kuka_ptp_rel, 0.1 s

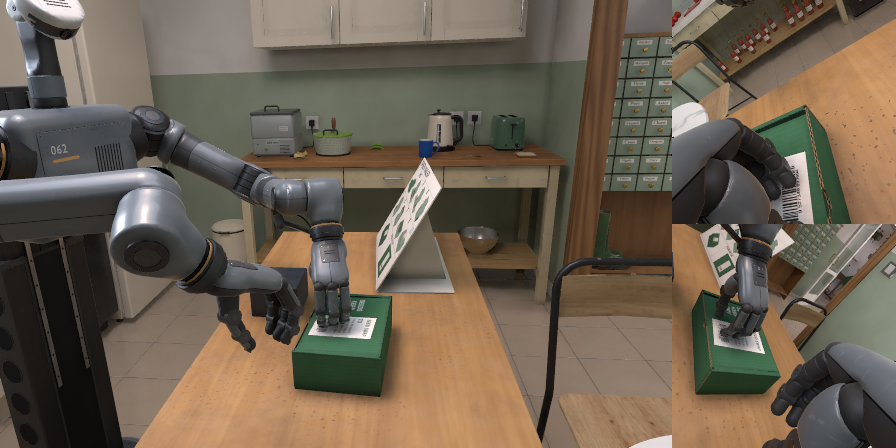R joints 57 73 -53 94 111 -52 -35, 634 -230 189, 6 12 -99, 50 85 14, 22, tips 17 28 124, 25 66 125, 6 66 125, -14 67 121. L joints 50 31 -46 88 62 -70 -8, 620 24 91, -6 11 -99, -50 86 12, 29, tips 16 -24 123, 26 -69 124, 6 -69 124, -15 -70 121. Torso joints 653. Base. Camera 943 -731 522, -35 89 -30, 93 35 -3

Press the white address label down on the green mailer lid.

R: PTP_REL {A1 -0.04, A2 0.06, A3 0.01, A4 0.18, A5 -0.08, A6 0.06, A7 0.14}
L: GRIP(30.9)
